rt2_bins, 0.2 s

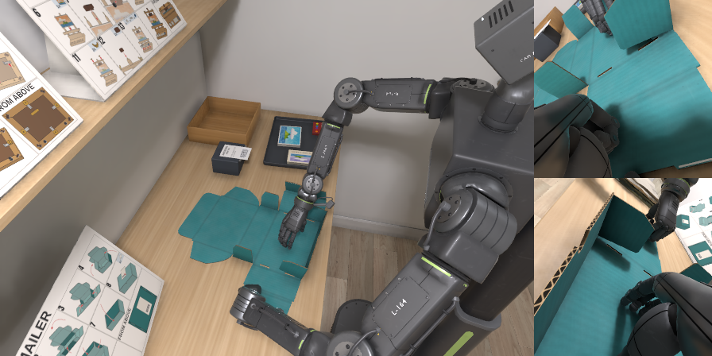R 425 -13 813, 1 1 -100, 24 97 1, 74, tips 13 -5 105, 18 81 105, 3 82 104, -11 83 102, -23 82 89. L 455 255 796, -2 7 -100, -37 93 7, 12, tips 12 -11 90, 17 -35 53, 5 -36 63, -8 -34 56, -18 -33 50. Base. Camera 252 688 1763, 27 -68 -69, -93 -38 1

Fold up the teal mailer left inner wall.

0 128 128 128 128 128 128 27 128 128 128 128 128 128 128 128 128 128 128 128 128 128 128 128 127 130 104 119 129 222 128 128 128 128 128 128 128 128 128 128 128 128 128 128 128 128 128 128
